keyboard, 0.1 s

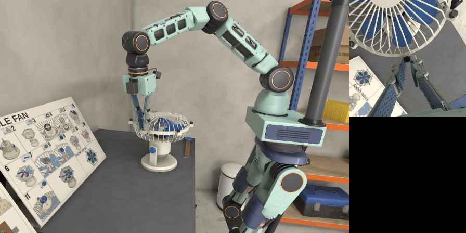R -98 235 738, 9 98 16, 89 -1 -45, 13. Base. Camera 449, 2 26 97, 100 -7 0

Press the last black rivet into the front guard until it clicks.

> f2 x13
